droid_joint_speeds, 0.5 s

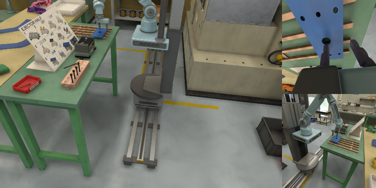R joints -12 33 9 121 -19 30 110, 464 141 883, 0 0 -100, -100 -3 0, 50. Torso joints 515. Base. Camera -108 1834 1597, 9 -77 -63, -99 -15 4

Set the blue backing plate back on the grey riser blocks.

[-0.04, 0.12, -0.06, 0.00, 0.03, -0.13, 0.08, 0.30, 0.000, 0.000, 0.000, 0.000]
